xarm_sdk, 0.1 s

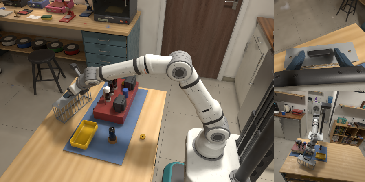R 796 -7 992, 67 -23 -70, -34 -94 -1, 80. Base. Camera 315 731 1698, 14 -75 -65, -98 -21 2
arm.set_servo_cartesian([795.8, -7.4, 992.4, -179.2, -45.3, -20.2])
arm.set_gripper_position(615)
base.move(0.0, 0.0, 0.0)

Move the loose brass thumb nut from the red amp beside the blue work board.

arm.set_servo_cartesian([778.4, -8.3, 1016.4, -174.8, -44.6, -30.3])
base.move(0.2, 0.0, 0.0)
